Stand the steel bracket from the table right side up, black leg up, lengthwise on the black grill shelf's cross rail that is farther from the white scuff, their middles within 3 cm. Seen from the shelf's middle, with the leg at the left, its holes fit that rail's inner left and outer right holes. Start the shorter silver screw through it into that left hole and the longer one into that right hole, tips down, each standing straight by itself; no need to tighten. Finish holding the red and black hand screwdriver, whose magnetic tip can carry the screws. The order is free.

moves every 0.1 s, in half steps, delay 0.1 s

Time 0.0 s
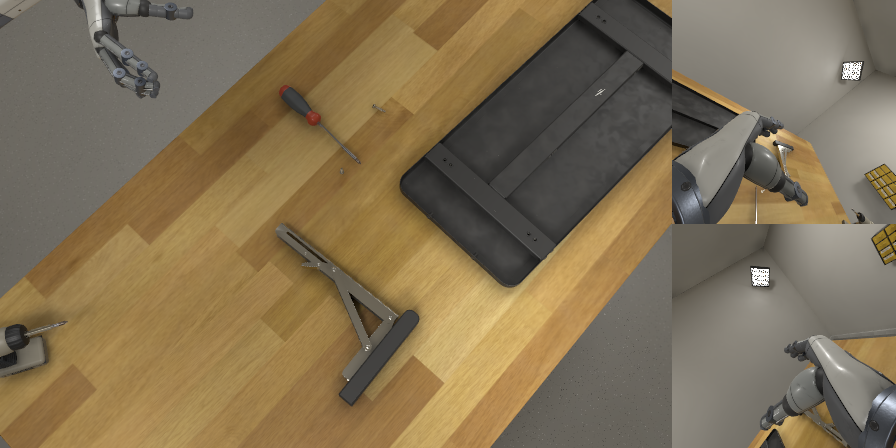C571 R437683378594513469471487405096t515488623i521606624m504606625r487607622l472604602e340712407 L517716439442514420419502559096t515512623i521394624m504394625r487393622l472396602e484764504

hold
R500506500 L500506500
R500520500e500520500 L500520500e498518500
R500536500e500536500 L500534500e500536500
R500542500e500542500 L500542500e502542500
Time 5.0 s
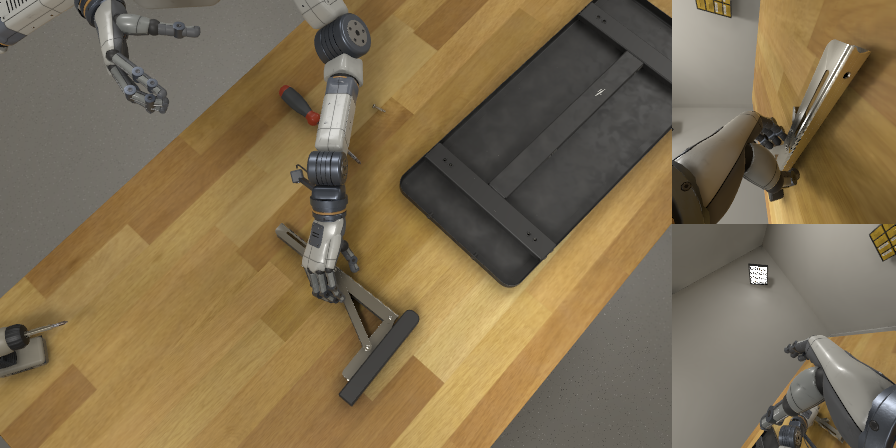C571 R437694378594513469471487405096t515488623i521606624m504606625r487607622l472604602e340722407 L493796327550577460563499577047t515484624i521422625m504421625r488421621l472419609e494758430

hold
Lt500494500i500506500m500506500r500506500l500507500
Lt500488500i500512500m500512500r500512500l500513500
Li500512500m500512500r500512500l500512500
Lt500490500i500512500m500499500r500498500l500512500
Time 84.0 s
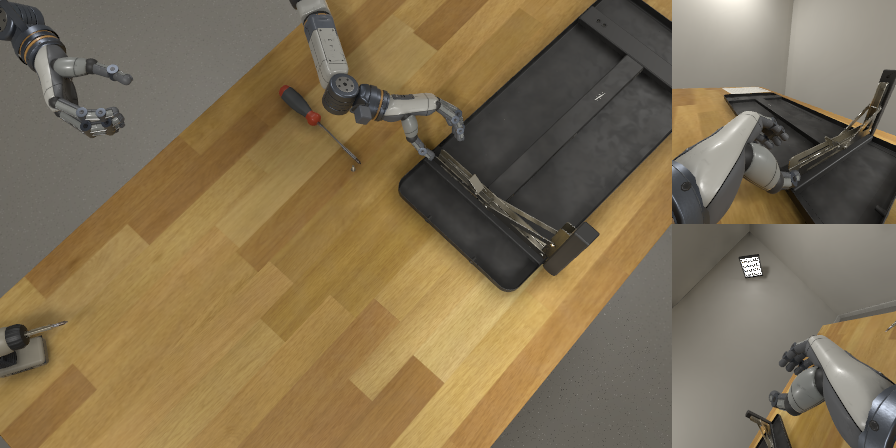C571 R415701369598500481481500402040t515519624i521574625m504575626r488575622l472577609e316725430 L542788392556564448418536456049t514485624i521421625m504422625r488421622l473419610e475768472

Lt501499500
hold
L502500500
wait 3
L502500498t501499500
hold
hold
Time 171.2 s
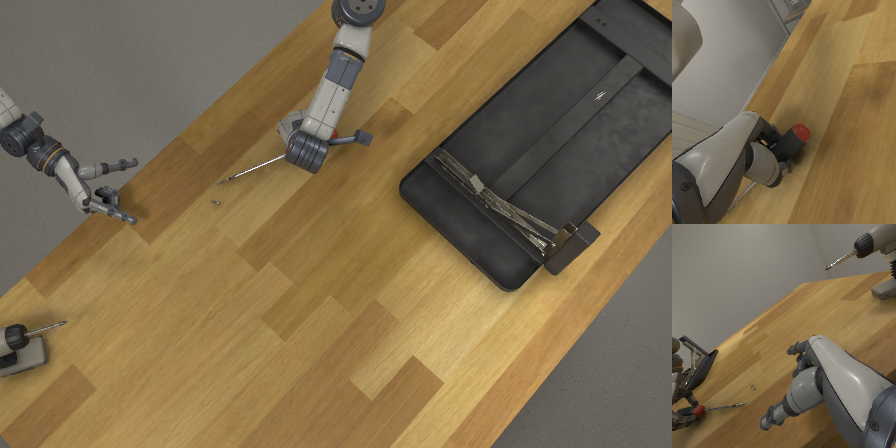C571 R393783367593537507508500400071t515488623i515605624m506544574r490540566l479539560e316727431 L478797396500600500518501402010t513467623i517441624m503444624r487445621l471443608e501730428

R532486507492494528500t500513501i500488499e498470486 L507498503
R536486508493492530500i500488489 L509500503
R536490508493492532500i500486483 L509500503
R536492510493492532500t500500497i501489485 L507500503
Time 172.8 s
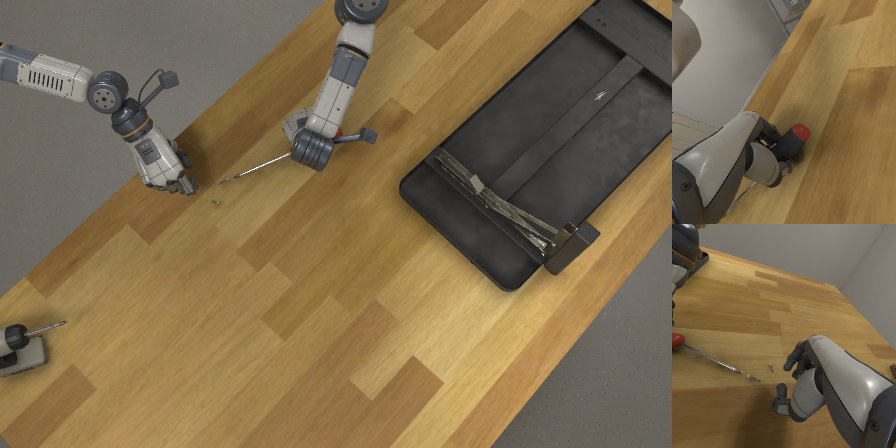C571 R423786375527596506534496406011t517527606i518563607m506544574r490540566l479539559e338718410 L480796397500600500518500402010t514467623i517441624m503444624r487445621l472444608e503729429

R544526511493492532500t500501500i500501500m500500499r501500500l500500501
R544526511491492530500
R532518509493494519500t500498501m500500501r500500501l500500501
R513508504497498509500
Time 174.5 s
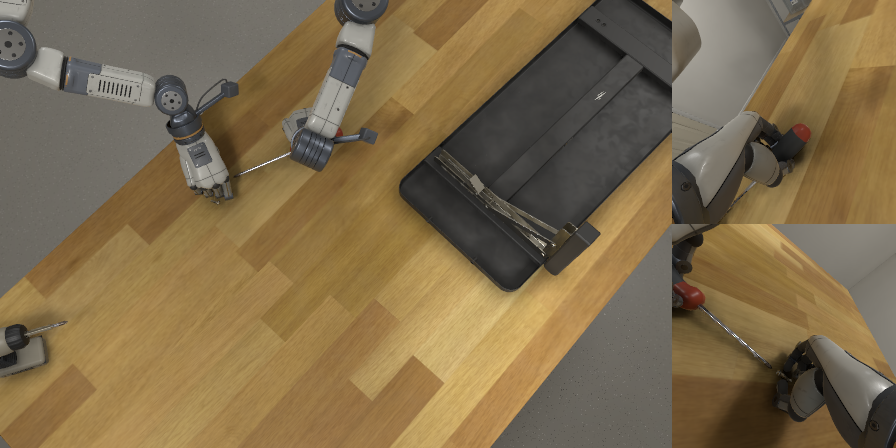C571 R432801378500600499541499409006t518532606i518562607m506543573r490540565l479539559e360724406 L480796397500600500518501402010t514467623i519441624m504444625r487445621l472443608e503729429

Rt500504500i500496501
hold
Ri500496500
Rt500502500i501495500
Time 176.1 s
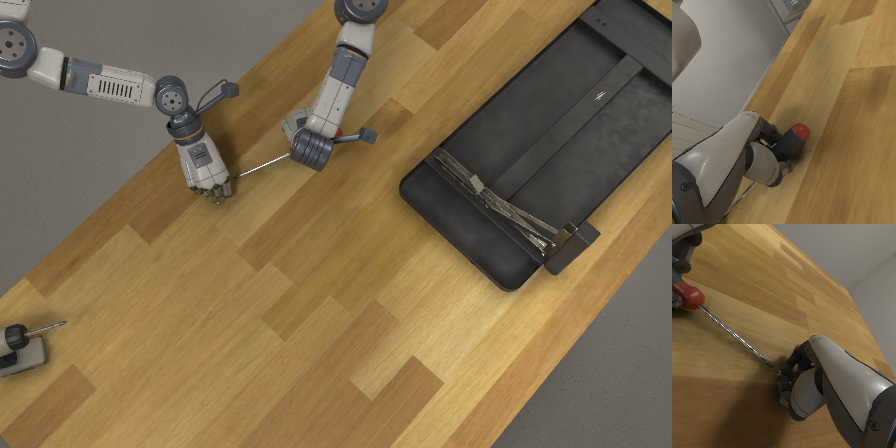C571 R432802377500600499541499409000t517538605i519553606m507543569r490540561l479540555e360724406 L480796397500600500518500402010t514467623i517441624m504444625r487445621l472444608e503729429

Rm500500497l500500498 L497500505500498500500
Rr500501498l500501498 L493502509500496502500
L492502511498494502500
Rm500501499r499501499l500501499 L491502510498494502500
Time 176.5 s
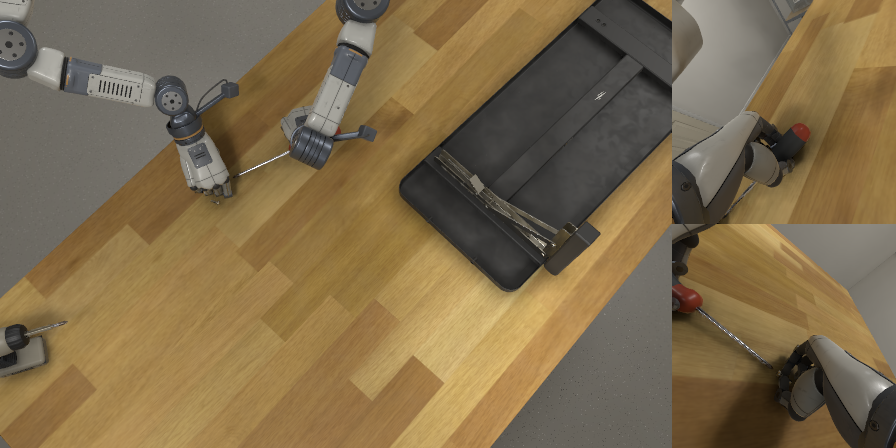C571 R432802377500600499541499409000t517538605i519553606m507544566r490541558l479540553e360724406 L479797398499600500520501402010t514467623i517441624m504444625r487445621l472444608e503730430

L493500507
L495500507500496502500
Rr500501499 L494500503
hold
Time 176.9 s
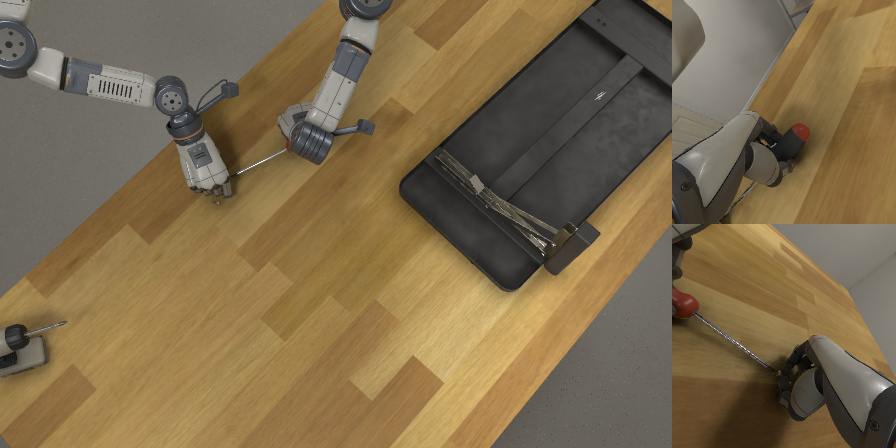C571 R432802378500600499541499409000t517538605i519553606m507544565r490541558l478541552e360724406 L477797400498600500524500403010t514467623i517441624m504444625r487445621l472444608e505730432

hold
hold
L500500498
L497502496
hold
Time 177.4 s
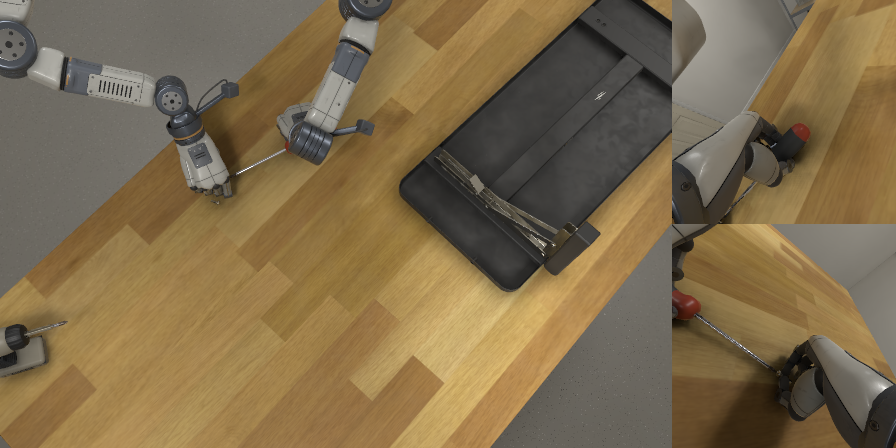C571 R432802377500600499541499409000t517538605i519553606m507544565r490542557l478541552e360724406 L477797400498600500524500403010t514467623i517441624m504444625r487445621l472444608e504730432

L498500498
L498500498
L498500498
L498500498
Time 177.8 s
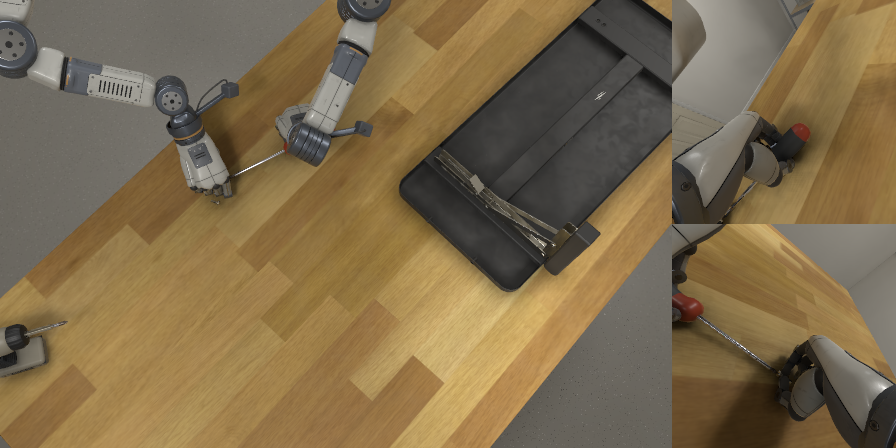C571 R432802377500600499541499409000t517538605i519553606m507544565r490542557l478541552e360724406 L476797399498600500524500403010t514467623i517441624m504444625r487445621l472444608e504730431

L498500498
L498500498
L498500498
L498500498
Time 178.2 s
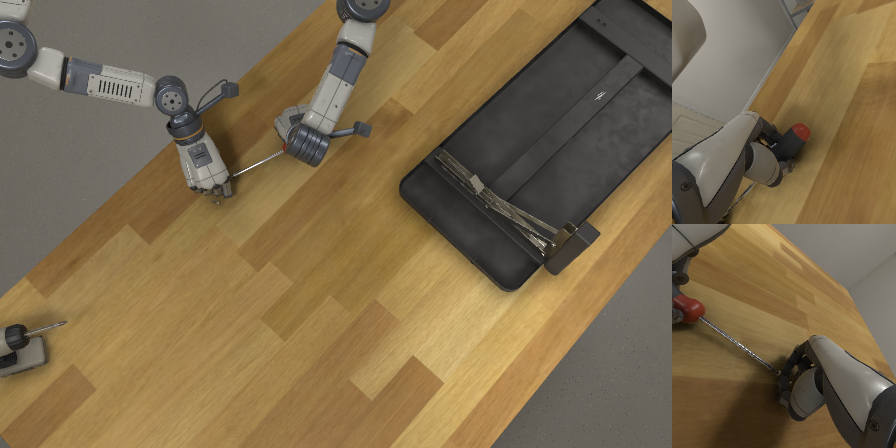C571 R432802377500600499541499409000t517538605i519553606m507544565r490542557l478541552e360724406 L476797399498600500524500403010t514467623i517441624m504444625r487445621l472444608e504730431

hold
hold
L498498498
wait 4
Rt500501500i500499500
Rt501500500i500499500
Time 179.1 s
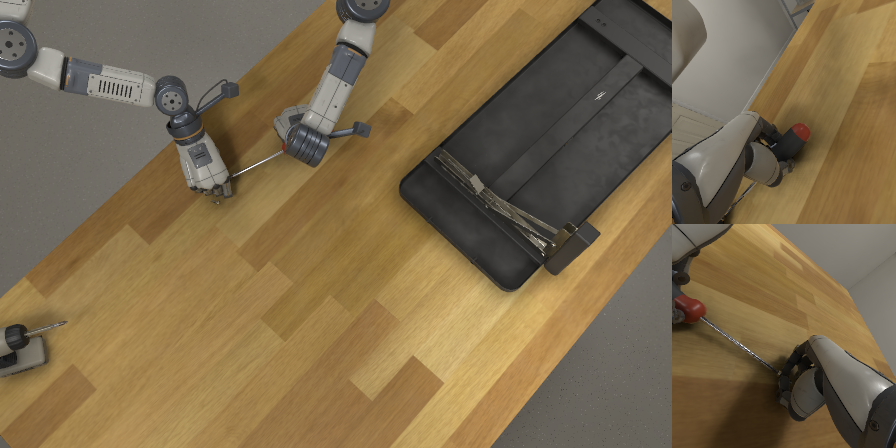C571 R432802377500600499541499409000t517538605i519553606m507544565r490542557l478541552e360724406 L476797399498600500524500403010t515467623i517441624m504444625r487445621l472444608e503730431

Rt500498500i500502500
Rt500495501i499505500
Rt500492500i499510500m500500502r500500502l500500502
Rt500491501i498511501m500501504
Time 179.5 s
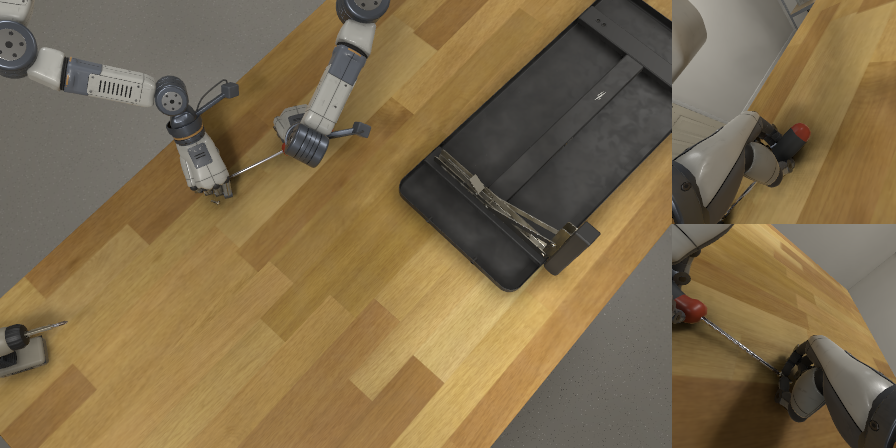C571 R432802378500600499541499409000t517536605i519554606m507544565r490542557l478541552e360724406 L476797399498600500524500403010t515467623i517441624m504444625r487445621l472444608e503730430

Rt500491502i498510502m500501504r500499506l501497503
Rt501494502i499507502m500500506r500500504l501498503
Rt501499501i500501501m500498506r500499506l501499505
Rt501504500i501496500m500498502r500499502l500501502
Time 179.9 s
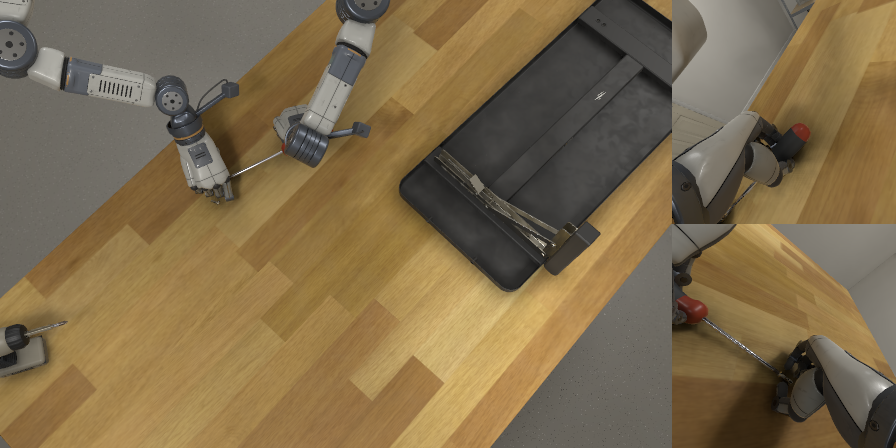C571 R433802378500600499541499409012t517528606i518565607m507545570r490541562l479539556e360724406 L476797399498600500524500403010t514467623i517441624m504444625r487445621l472444608e503730430

Rm500500497r500500498l500501499
Rm500500497r500500497
Rt500502500i500498500m500500497r500500497l501500498 Lt501468486i503521491l503503499
Rt500502500i500498500m500500497r500500497l501501498
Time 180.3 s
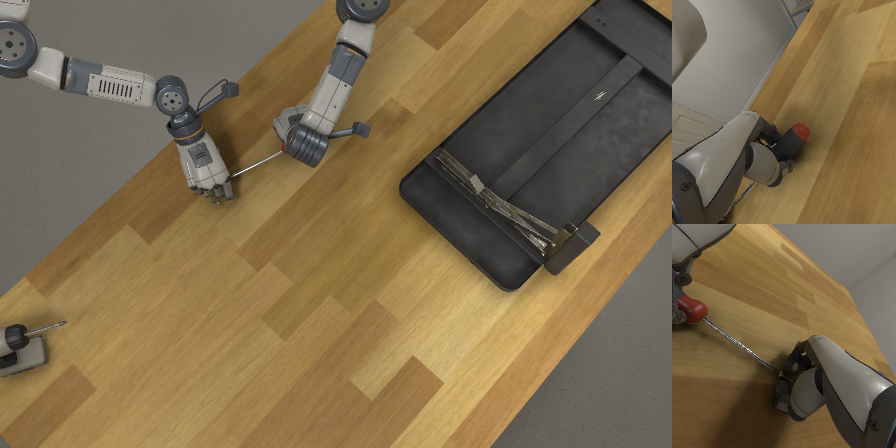C571 R432802378500600499541499409007t518531605i519562606m507544570r490541562l479540556e360724406 L476797399498600500524500403010t514467623i517441624m504444625r487445621l472444608e503730430

Rl500501498 L502500502t501468485i499518493r500503498l502504498
Rm500500497r500501498l500500498 L504500501t501466484i493504499m500504498r500505498l500505498
Ri499501501l500500499 L504500501i494505498l500505498
Rt500499501m500500501r500501500 Lt501468486i498515494r501504498l501503499
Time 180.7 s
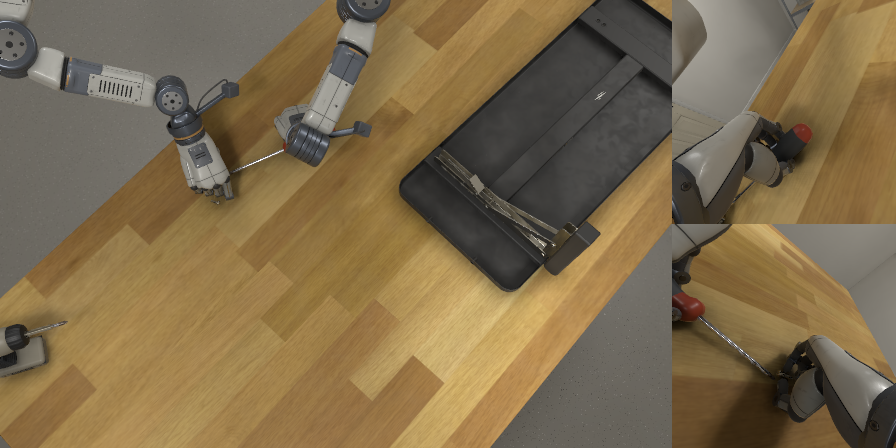C571 R432802378500600499541499409004t518533605i519560606m507544567r490541560l479541554e360724406 L476797399497600500524500403008t515467623i523441624m504445624r487445621l474443608e504730431

Ri499502501r500500502l500500502 Lt501471487i498520492r501501499l501502499
Rm500500503
Rt500498501m500500503r500499503l500499503 Li498518493r501504498
hold
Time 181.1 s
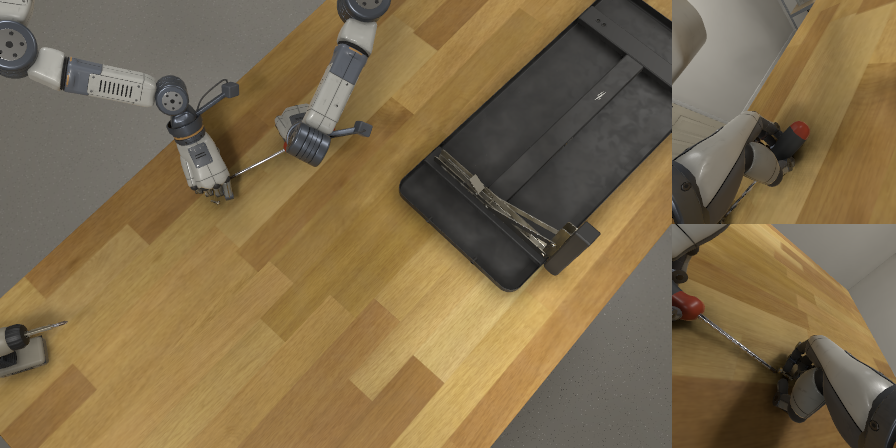C571 R433802378500600499541499409004t518533605i518561606m507544568r490541561l478540555e360724406 L476797399498600500524500403008t515465622i522440624m503445624r487445621l473443608e504730431

Ri500502501m500500502r500499502
Rm500500502l501500501
Rr500500501
hold
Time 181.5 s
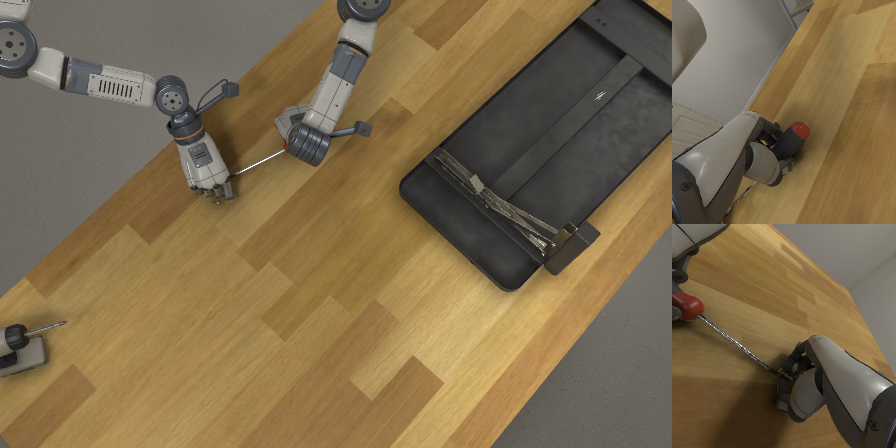C571 R433802378500600499541499409005t518532605i518561606m507543571r490540563l478539557e360724406 L476797399498600500524500403008t515466623i523441624m503445624r487445621l473443608e504730431

Rr500500501l500500501
Rm500500501
hold
hold
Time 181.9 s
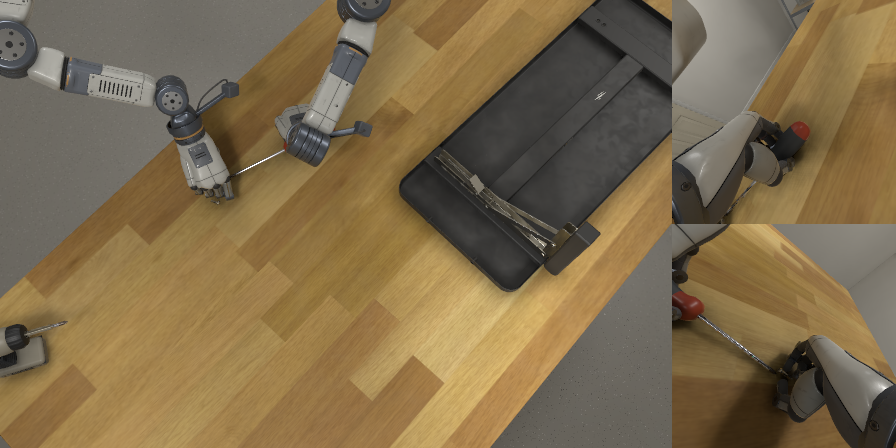C571 R433802378500600499541499409005t518532605i518561606m507543572r490540564l479539558e360724406 L476797399498600500524500403008t515466623i523441624m503445624r487445621l473443608e504730431

hold
hold
hold
L507494503
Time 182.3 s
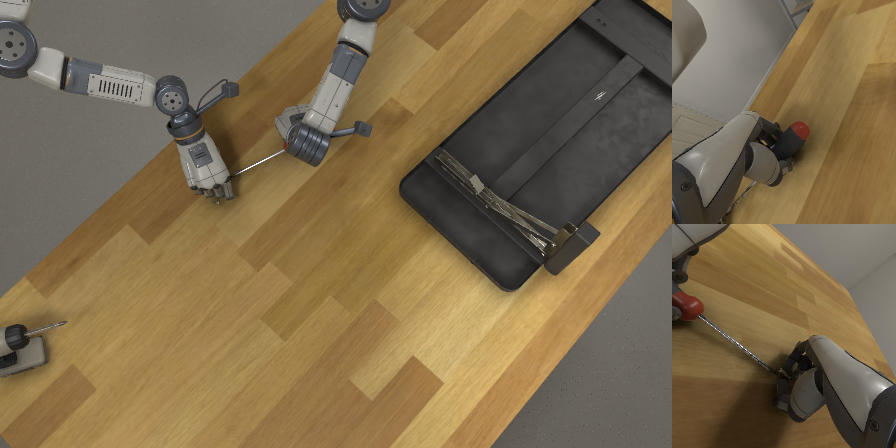C571 R433802378500600499541499409005t518532605i518561606m507543572r490540564l479539558e360724406 L476797399498600500524500403008t515466623i523441624m503445624r487445621l473443608e504730431

L511488506500500498500
L509482503501500496500
L502476500505500491500e498486488
L496472499506500487500e495478481
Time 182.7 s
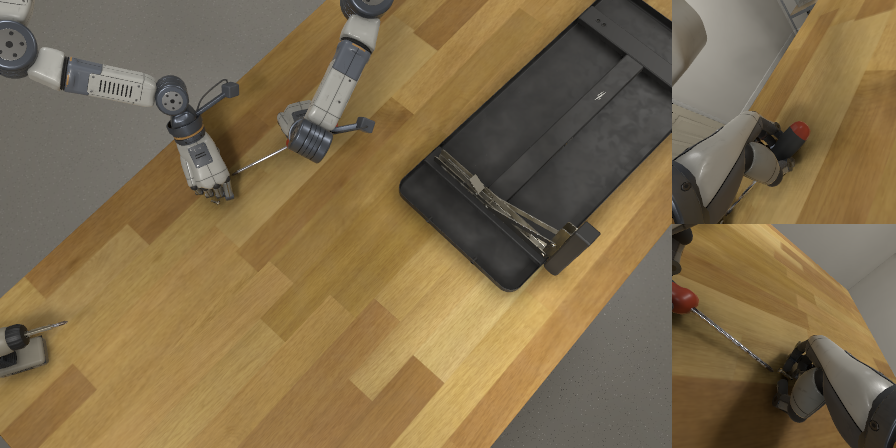C571 R433802378500600499541499409005t518532605i518561606m507543572r490540564l479539558e360724406 L478794400500600501524500403008t515466623i523441624m503445624r487445621l473443608e505728431

L493470497506500487500e492474479
L495470497508500487500e490474479
L495470497508498487500e490472479
L495472497506498487500e490474479
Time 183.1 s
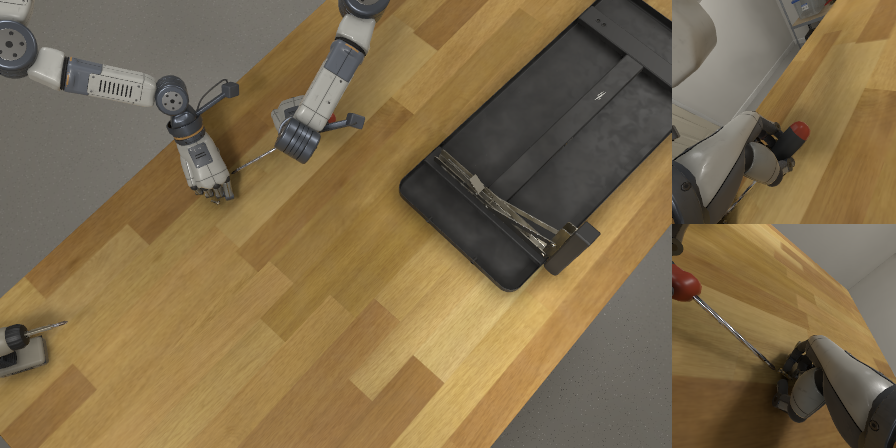C571 R433802378500600499541499409005t518532605i518562606m507543572r490540564l479539558e360724406 L477788400509599505524503403008t515466623i523441624m503445624r487445621l473443608e504724427

L495472497506500487500e489476482
L496482499e492486489
hold
L500502500
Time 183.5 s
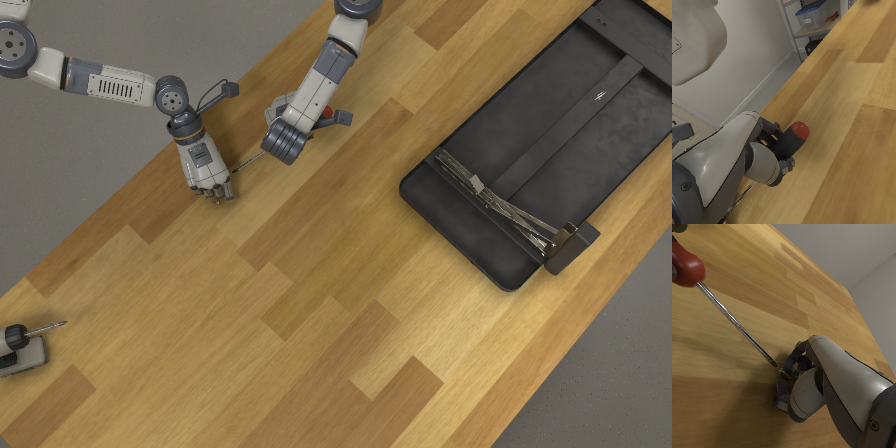C571 R433802378500600499541499409005t518532606i518562606m507543573r490540564l479539558e360724406 L477783399518598509525504403008t515466623i523441624m503445624r487445621l473443608e502719424

hold
Rt500501500i500498501
Rt500503500i500496500m500500498r500500499l500500499 Lt502470486m501506497l500502500
Rt500503499m500500497r500500497l500500498
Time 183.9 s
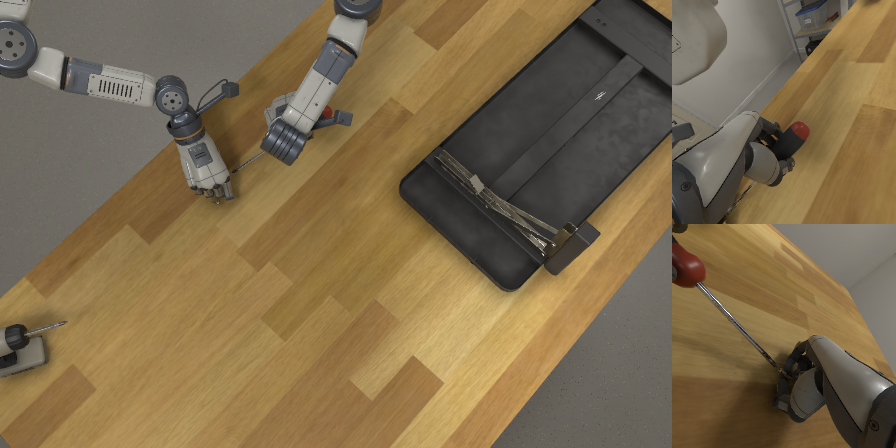C571 R433802378500600499541499409005t518532606i518561607m507543572r490540564l479539558e360724406 L477783399518598509525504403008t515466623i523441624m503445624r487445621l473443608e501719424

Rt500503499m500500497
Ri500498500m500500497r500500497l501501498
Rt500502500m500500497r500500497l501501498 Ll501503499
Ri500498500m500500497l501501498
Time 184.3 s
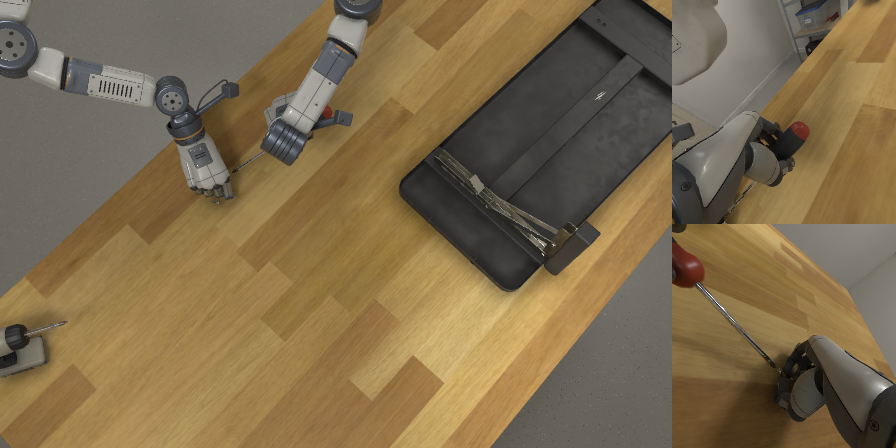C571 R432802377500600499541499409000t518536605i519558606m507544569r490540561l479540556e360724406 L477783399518598509525504403008t515465622i523441624m504445624r487445621l473442608e501719424

Rt500501500i500498500m500500497r500501498l500500498
Rt500502500m500501498l500500498
R500498502r499501498l500501498
R500494500502498500500i500499501m500501499r499501499
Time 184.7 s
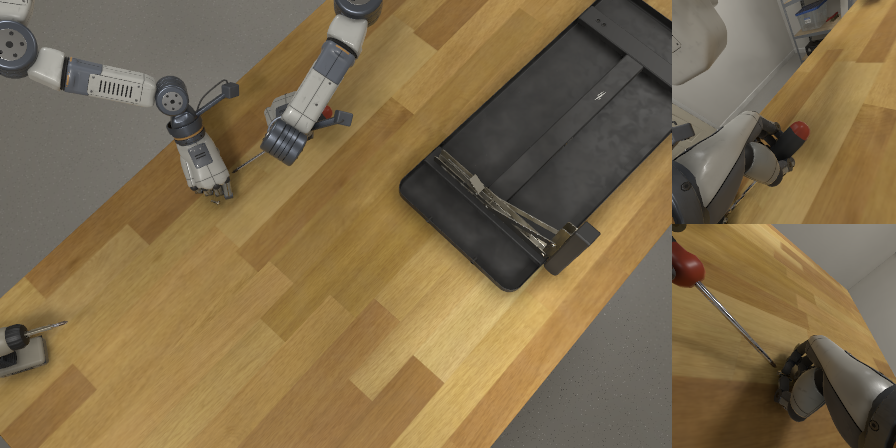C571 R432802378500600499541499409000t518538605i519556606m507544565r491541559l479540553e360724406 L477783399518598509525504403008t515465623i523441624m504445624r487445621l473443608e501719424

R500492498503498495500i500498500
R500492498504500489500t500502500r500501499
R500496500506502485500t500500501i500499501m499499506r500499505l500498504
R500498500509500482500t500503501i500497501m499499510r500498509l500498507
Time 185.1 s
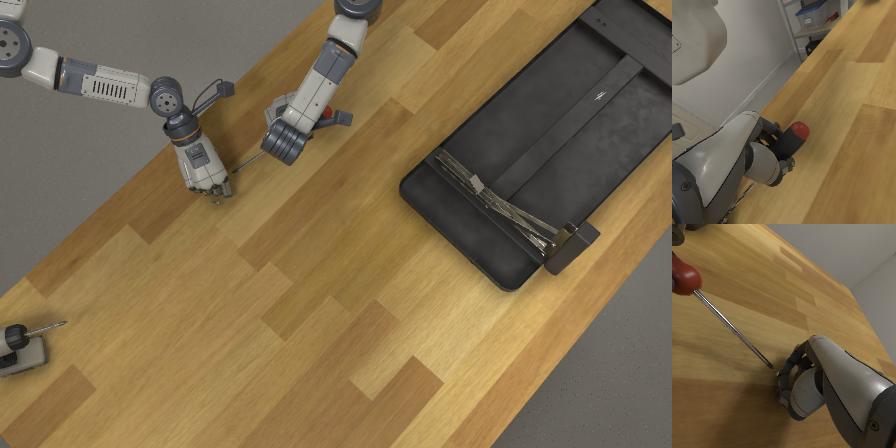C571 R433800377506600502541500409000t518539605i519554606m507545565r490542557l479541552e358723406 L477783399518598509525504403008t515465623i523441624m504445624r487445621l473443608e501719424

R500498500506500487500t500503501i500497501
Rr500500504
R500500500t500501499m500500501 Lt503470486i497518492r501505498
R500500500t500502498i500497498m500500499r500500499
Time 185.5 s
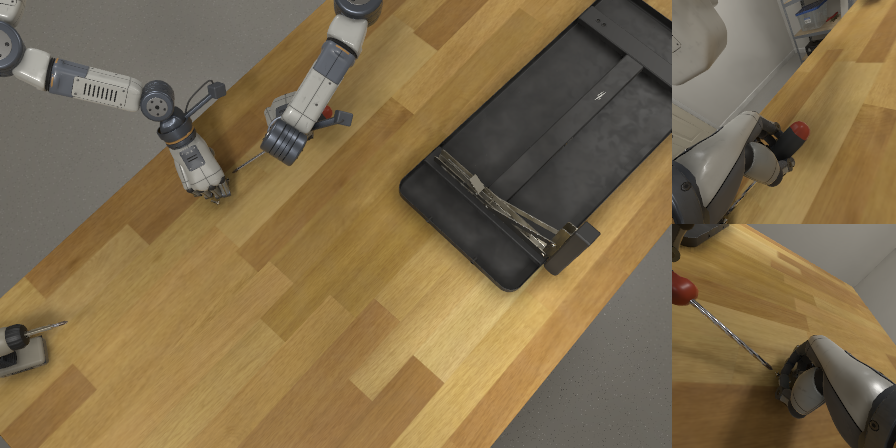C571 R433800378513599505541499409000t518541607i519553608m506543574r490540566l478539559e355724407 L477783399518598509525504403008t516465622i523441624m504445624r487445621l473443608e501719424

Rt500499499i500500499r500500499
Rt500493502i499507500m500500501 Lt503469486i500522492m501509497
Rt500490502i499511500r500500501
Rt500491502r500500501
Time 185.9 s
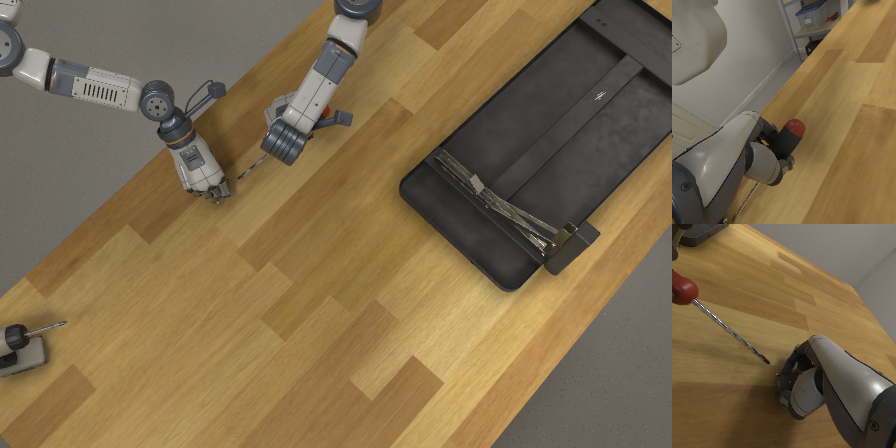C571 R433800378513599505541500409000t518537607i519556608m506543574r490540565l478539559e355724407 L477783399518598509525504403004t516463622i516442623m504446624r488446620l473444607e501719424

Rt500495500 Lt501471487i504522491m500507497r500504498l501502500
Rt500498499
hold
Rt500500499
